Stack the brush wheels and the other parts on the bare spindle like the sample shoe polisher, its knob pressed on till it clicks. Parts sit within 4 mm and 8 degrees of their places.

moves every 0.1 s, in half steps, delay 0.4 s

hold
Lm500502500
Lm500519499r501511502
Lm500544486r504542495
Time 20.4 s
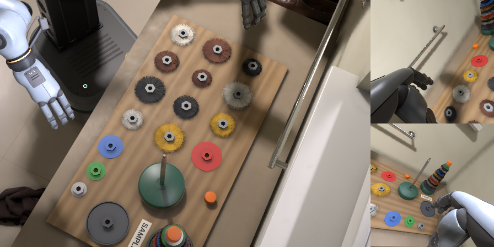C568 R438796383500600501562501422096t517487622i529606624m506607625r482607621e346739450 L555796455500600500438500578096t517513622i529394623m506393625r482393621e554794551

Li500501500m500556464r505564468
Lm500544457r504554450
Lm500521467r501527455
hold
Lm500502493r500501492
Lm500500495r500500495
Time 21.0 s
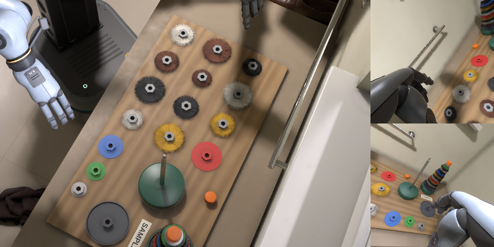C568 R438796383500600501562501422096t517487622i529606624m506607625r482607621e346739450 L555796455500600500438500578077t517513622i529395624m506445602r487447606e554794551

L497506500498502501500r500499496
L488526494498506507500
L474556485495510516500
L457586480492516526500
L446600481487518532500e464580525
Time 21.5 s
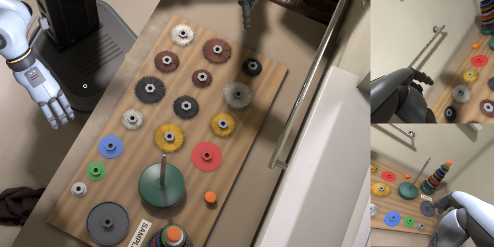C568 R438796383500600501562501422096t517487622i529606624m506607625r482607621e346739450 L555796455500600500438500578071t517513622i529395624m506457576r487461569e554794551

L440598487484514535500e456586531
L444584492482510533500e456572535
L455562496485508526500e463554530
L474534499489504516500
L490514500
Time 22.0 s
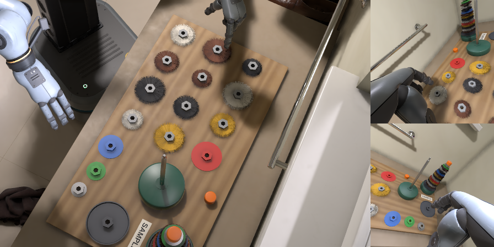C568 R438796383500600501562501422096t517487622i529606624m506607625r482607621e346738450 L543816451478597494449494586071t517513622i529395624m506456575r487460567e549806555

hold
hold
hold
Rm500499500
Rm500488501r501494501
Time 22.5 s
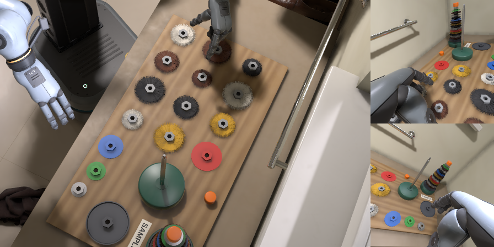C568 R438796383500600501562501422096t517487622i529606624m506607625r482607621e346739450 L534827450462591486454495589071t517513622i529395624m506456575r487460567e541819562

Rm500457489r503467498
Ri500499500m500441465r505439475
Rm500454455r504443454
Rm500477464r502467450
Rr500491471
Rm500498493r500498490
Rm500500495r500500495
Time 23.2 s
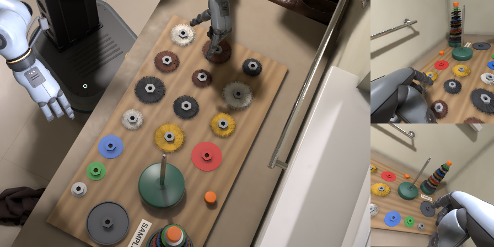C568 R438796383500600501562501422076t517487622i529605624m506555605r486559611e346739450 L534827450462591486454494588071t517513622i529395624m506456575r487460567e541819562

hold
R503502500
R510508500500498500500
R517514500502496499500
R524518499502496499500
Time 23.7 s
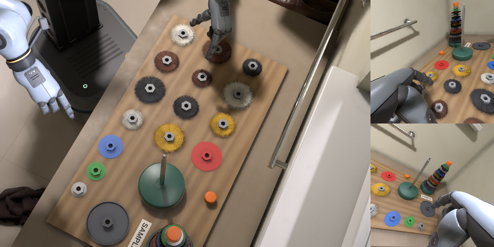C568 R438796383500600501562501422071t517487622i529605624m506544576r487540569e346739450 L534827450462591486454494588071t517513622i529395624m506456575r487460567e541819562

R530524500502496499500
R536530501503496498500
R543532500503496498500
R548534501502496496500
R552538503502496493500e524572455
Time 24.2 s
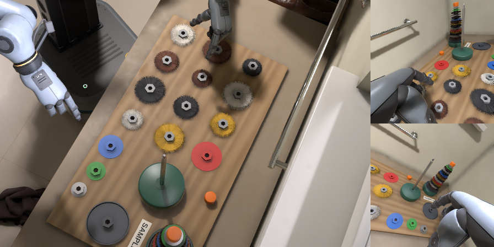C568 R442799383500600502564501423071t517487622i529605624m506544575r487540567e347743446 L534827450462591486454495588071t517513622i529395624m506456575r487460567e541819562

R555540506504498492500e528582457
R557540510504500492500e533592460
R560540510503502490500e536596468 Le500500500
R560540513504504489500e538598477
R558540514506506488500e544600485
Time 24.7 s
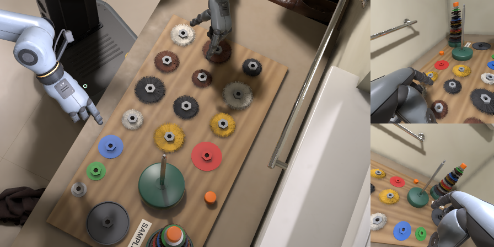C568 R455809384504600505567501426071t517487622i529605624m506544575r487540567e351759434 L534827450462591486454495588071t517513622i529395624m506456575r487460567e541819562

R556538515506508488500e548604494
R553538518508510487500e550600503
R550536520509512488500e550596513
R546532521509514488500e552588519
R541530522510516490500e549582526
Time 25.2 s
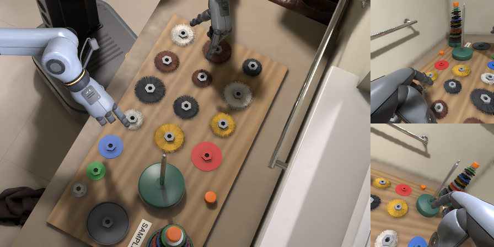C568 R472820387514599510564499423071t517487622i529605624m506544575r487540567e361786426 L534827450462591486454494588071t517513622i529395624m506456575r487460567e541819562

R536530521510516490500e548574531
R532526519510514493500e545566534
R526522518510514493500e542556533
R522520516508512494500e536546531
R518518514508510497500e530536527
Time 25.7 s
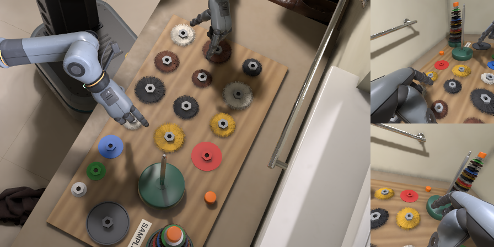C568 R485829393526595516554500416071t517487622i529605624m506544575r487540567e375811430 L534827450462591486454494588071t517513622i529395624m506456575r487460567e541819562

R514512512508510497500e524526522
R510508510e518520517
R505506506502504499500e511512512
hold
hold
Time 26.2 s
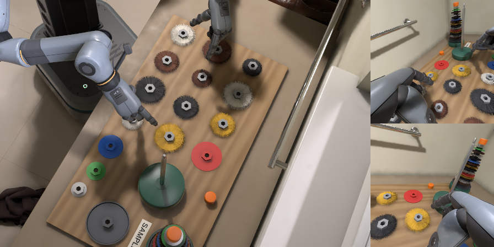C568 R492835398533592521543505410071t517487622i529605624m506544575r487540567e386826438 L534827450462591486454494588071t517513622i529395624m506456575r487460567e541819562

hold
B501500498
B507500489
B516500473
L501502494 B526499455
R500504493 L498504491 B534498442
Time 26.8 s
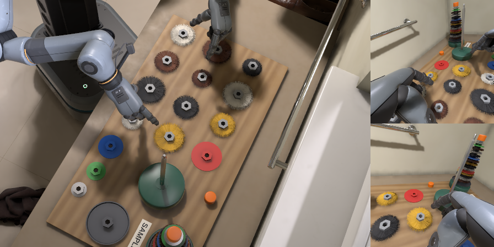C568 R492836399535591521541506409071t517487622i529605624m506544575r487540567e389828441 L534827450462591486454495588071t517513622i529395624m506456575r487460567e541819562

R497504492 B539498435
L498500497 B540497434
B540497435
B537498440
B531498451
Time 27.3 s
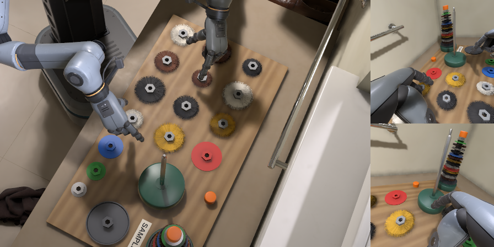C568 R481835384537592516529505405071t517487622i529605624m506544575r487540567e383828438 L529827429460591490465495593071t517513622i529395624m506456575r487460567e549819539

B523499463
R502496506 B513499479
L502496506
R505494506 L503496508
R502496503
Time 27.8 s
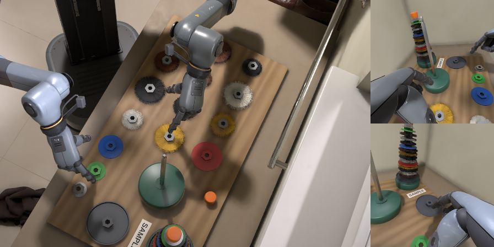C568 R454836357540591508506506400071t517487622i529605624m506544575r487540567e372828434 L511827390459591500488494599071t517513622i529395624m506456575r487460567e557819493

hold
L500502497
hold
hold
hold
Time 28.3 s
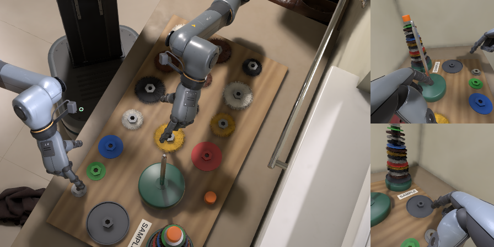C568 R450835355540591506503505400071t517487622i529605624m506544575r487540567e370828433 L508827386459591501491495599071t517513622i529395624m506456575r487460567e557819486

hold
hold
R500492500e500492500 L500492500e500492500
R500478500e500478500 L500478500e500478500
R500462500e500464500 L500462500e500464500
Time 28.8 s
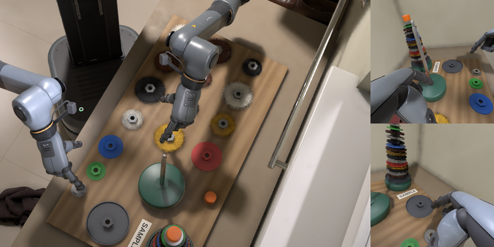C568 R450835354540591506503505400071t517487622i529605624m506544575r487540567e370828433 L508827386459591501491495599071t517513622i529395624m506456575r487460567e557819486

R498450501e500456497 L498450501e500456497
R501448502e502456496 L498448501e502454496
R500456500e500458497 L500456500e502458499
R500462500e500460500 L500460500e500462500
R500464500e500462503 L500462500e498462501
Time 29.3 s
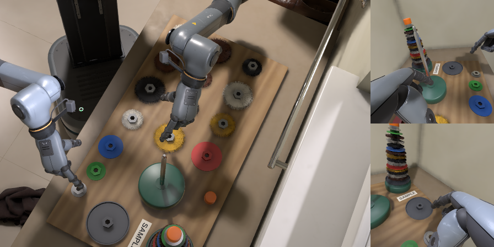C568 R450831354540591506503506400071t517487622i529605624m506544575r487540567e370824433 L508822385459591502491494599071t517513622i529395624m506456575r487460567e557814486

R501472502e499462506 L500472500e499464506
R501486502 L500488500
hold
hold
R499498498
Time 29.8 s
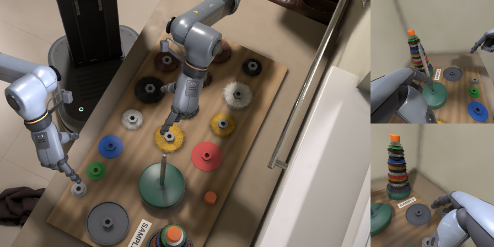C568 R450818354540591506503506400071t517487622i529605624m506544575r487540567e370812432 L508810385459591502491494599071t517513622i529395624m506456575r487460567e557803485

hold
R502502499t500503501i499492502 L502502503t500497501i499508502
R509518486500502500500t500508502i499487502 L512516506500494500500t500492502i499513502
R519536468500506500500t500512502i499484499 L523532510500488500500t500488502i499516499
R531550452500516500500t500510501i499488496 L527538512500478500500t500490501i499512496
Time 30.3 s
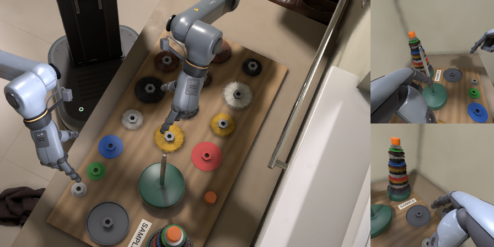C568 R450817354540591506503506400071t517487622i529605624m506544575r487540567e370810433 L508808385459591502491494599071t517513622i529395624m506456575r487460567e557800486

R540560440500526500500t500510498i499490490 L527536512500470500500t500490498i499510490
R540564437500534500500t500510493i499490486 L523530510500466500500t500490493i500510486
R539562438497536500500t500511488i500496493 L517524510500466500500t500489488i500504493
R538562441497538500500t500511486i500497493 L513522508500466500500t500489485i500503493
R538562441499538498500t500508496i500498499r500500499 L513522508500466500500t500493496i500503499r500500499
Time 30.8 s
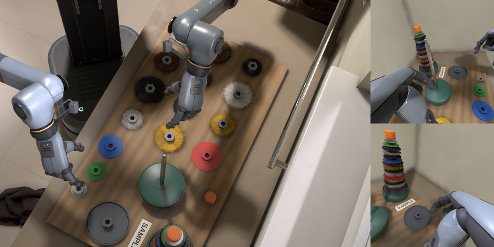C568 R453824348540591504497506400051t517498624i527588623m506544575r487540567e375810431 L512814387460591498482495598051t517502624i527412623m506456575r487460567e557802492

R538568444497536500500t501513501i499486493m500500498r500500497 L513520508500466500500t501487501i499514493m500500498r500500497
R534572449498532501500t500501497i500499499m500499500r500499500e576474478 L513520508500466500500t500499498i500501499m500500501r500500499
R524568465498522501500t501507495i500494497m500500499r500500499e549470476 L514522509500466500500t501491494i500507497m500500499r500500499
R510556480497514500500t500495495i501507501m500500501r500500502e526480485 L514524509502464499500t500505495i501493501m500500501r500500502
R502532493e512492496 L518530511502466499500t499504498
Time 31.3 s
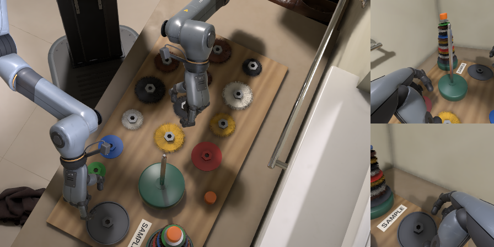C568 R464842330540591491464507407030t517514611i527578610m506544575r487540567e395810425 L517821389462591485451494587031t517486610i527422610m506456575r487460567e553808498

Rt499495499r500500501 L521536512500468500500t499506500
L525538514500474500500
L524536512500482500500
L515522506
L504506502
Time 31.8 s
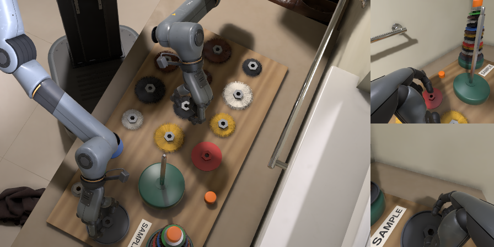C568 R469858322537591483448506415026t518517608i527576608m506544574r487540567e408804421 L522828391469591473426494567025t518482608i527425608m506456574r487460566e547813501

hold
hold
R498524501t500503500i500498500 L508508521500496500500
R497544502500502500500t500508500i499492500 L519518546500490500500
R498534504t500512500i499488500 L524526559500478500500
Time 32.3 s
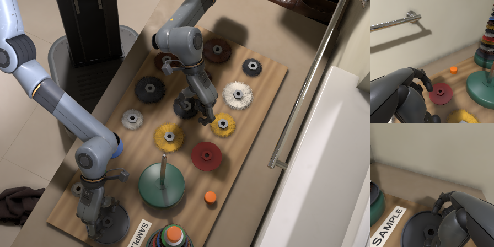C568 R469858322537591483448505415029t517515608i527577609m506544575r487540567e408804421 L526835393473591469417494555029t517485608i527423609m506456575r487460567e544815505

R501512502t500511500i499488500 L526528561500468500500e484504555
Ri499488500 L526528555500464500500
Rt500501500i500500501 L526528548502464499500
Rt501495499i500499498r500500499 L524526545502464499500
R500502500t501499498i500497497m500500497r500500497 L522526543500464500500
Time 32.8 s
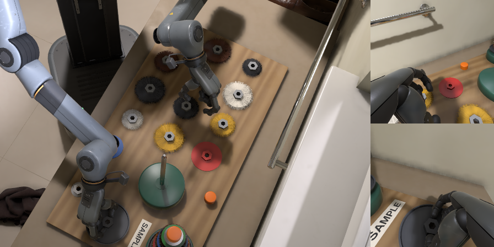C568 R469864322537591483447505415016t517524608i526569609m506544575r487540567e409805422 L531839403477591466411494545029t517485608i527423609m506456575r487460567e543815514

Rt501502498i500493496 L523526538500464500500
R501496502m500500497r500500497 L521526532500464500500
R501476502500498500500t500506499i499493498m500500497r500500497 L522528526502464499500e477512500
R503452500500496500500t500506498i499492498m500500497r500500497 L522528523502462499500e478512494
R512428499500486500500m500500497r500500497 L522526529500464500500
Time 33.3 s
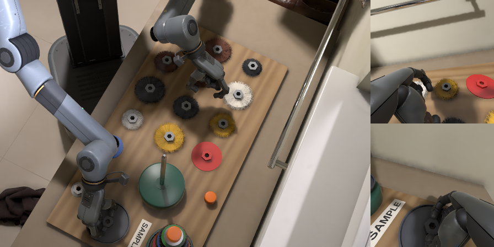C568 R469865322537591483447505415014t518523607i526565608m506544573r487540565e410805422 L538846416489591460401494512029t517485608i527423609m506456575r487460567e536818525

R520412500500478500500i499491497m500500497r500500497 L520524540500464500500
R526408501500472500500m500500497 L520518560502466499500
R528412501500466500500m500500497r500501497e484476475 L518512581502468499500e476492551
R530412500500464500500e486470471 L514506595500474500500e480480570
R530412500501466502500m500500497 L511500602500482500500e479468586
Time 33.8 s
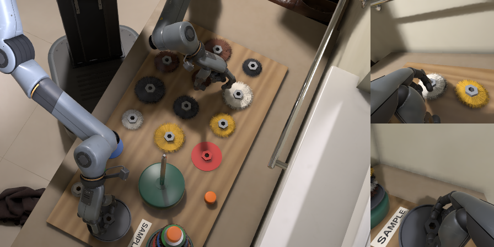C568 R471852322538591486454505412012t517526608i526564609m506544569r487540561e407805421 L545853424504591459403494477029t517485608i527423609m506456575r487460567e528821526

R531414502501466502500 L508500604500488500500e478456591
R531416502500466500500m500501498r500501499 L504504599500490500500e480448587
R530416500502466499500 L501516572
R530414500502466499500 L501522542502498499500
R533416500500466500500 L502516519
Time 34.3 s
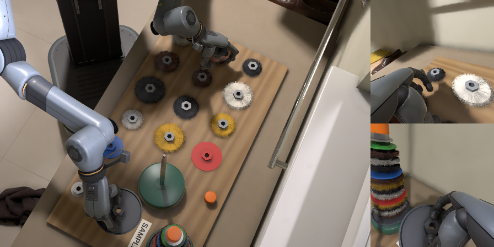C568 R479828323540591498483505402012t517526608i526564609m506544564r487541557e403798415 L549855448514591461411494455029t517485608i527423609m506456575r487460567e521817541

R534414505500466500500
R537414512500468500500
R537416520500470500500
R529432526500480500500 L498500501
R522452526500490500500
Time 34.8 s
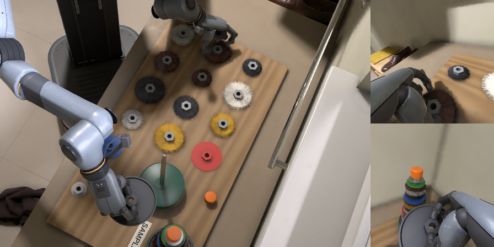C568 R488805323539591512516506401012t517526608i526564609m506545563r487542556e406786407 L550859462515591462413494451029t517485608i527423609m506456575r487460567e518807557

R512478516500496500500
R504492505
hold
hold
R506502511
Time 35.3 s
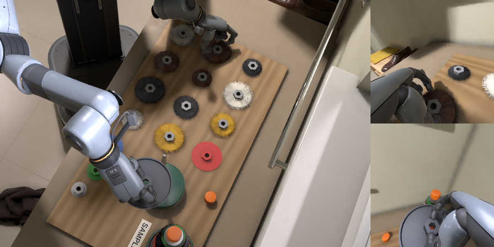C568 R496787329536591519535505407012t517526608i526564609m506545563r487542556e412775404 L550859462515591462413494451029t517485608i527423609m506456575r487460567e517807557

R512504526
R522506543500502500500
R532506556
R533508558500502500500e499522508
R530508553500502500500
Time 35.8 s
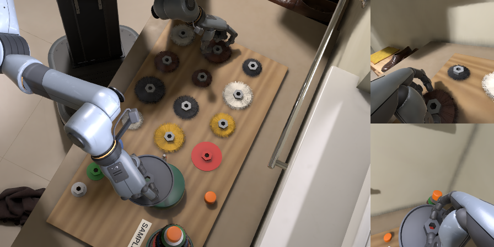C568 R497787331536591519535506407012t517526608i526564609m506545563r487542556e412775404 L550859462515591462413494451029t517485608i527423609m506456575r487460567e517807557

R522510539
R514512525
R506516511
R501518502t502505498i499490495r500501500
R500520500
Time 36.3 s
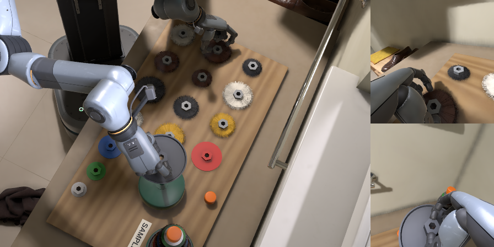C568 R505789345536591518533505406012t517526608i526564609m506545563r486542556e411782406 L550859462515591462413494451029t517485608i527423609m506456575r487460567e517807557

R500520500
R500522500
R500526500
R500544500
R500568500
